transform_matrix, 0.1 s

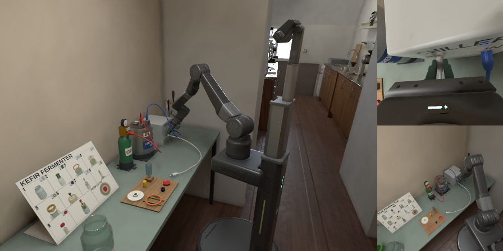R 673 -79 872, 40 42 -81, 25 -91 -34, 16. Base. Camera -429 1208 1593, 54 -76 -36, -82 -58 1
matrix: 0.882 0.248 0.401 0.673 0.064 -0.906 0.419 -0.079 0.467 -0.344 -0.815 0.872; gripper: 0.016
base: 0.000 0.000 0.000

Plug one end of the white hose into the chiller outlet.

matrix: 0.883 0.247 0.400 0.673 0.064 -0.906 0.419 -0.079 0.466 -0.344 -0.815 0.873; gripper: 0.032
base: 0.000 0.000 -0.001
